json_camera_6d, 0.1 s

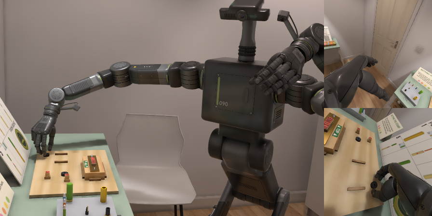R -466 169 1484, -7 98 21, -24 18 -95, 35, tips 15 22 124, 24 72 125, 6 72 125, -10 40 66, -21 39 60. L 235 -65 914, -78 61 14, 10 -10 99, 96, tips 15 12 123, 21 -106 124, 4 -106 125, -13 -107 122, -28 -104 102. Camera 1320, 7 -98 -21
{"right": {"position": [-0.466, 0.169, 1.484], "rotation": [0.969, 0.112, -0.219, -0.237, 0.185, -0.954], "gripper": 0.035, "thumb": [0.015, 0.022, 0.124], "index": [0.024, 0.072, 0.125], "middle": [0.006, 0.072, 0.125], "ring": [-0.010, 0.040, 0.066], "little": [-0.021, 0.039, 0.060]}, "left": {"position": [0.235, -0.065, 0.914], "rotation": [-0.620, -0.784, -0.017, 0.096, -0.098, 0.991], "gripper": 0.096, "thumb": [0.015, 0.012, 0.123], "index": [0.021, -0.106, 0.124], "middle": [0.004, -0.106, 0.125], "ring": [-0.013, -0.107, 0.122], "little": [-0.028, -0.104, 0.102]}}

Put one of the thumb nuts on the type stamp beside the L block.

{"right": {"position": [-0.468, 0.178, 1.487], "rotation": [0.969, 0.113, -0.220, -0.238, 0.184, -0.953], "gripper": 0.036, "thumb": [0.015, 0.021, 0.124], "index": [0.024, 0.072, 0.126], "middle": [0.006, 0.072, 0.125], "ring": [-0.010, 0.040, 0.066], "little": [-0.021, 0.038, 0.059]}, "left": {"position": [0.235, -0.065, 0.914], "rotation": [-0.619, -0.785, -0.017, 0.097, -0.098, 0.990], "gripper": 0.096, "thumb": [0.015, 0.012, 0.123], "index": [0.021, -0.106, 0.124], "middle": [0.004, -0.106, 0.125], "ring": [-0.013, -0.107, 0.122], "little": [-0.028, -0.104, 0.102]}}
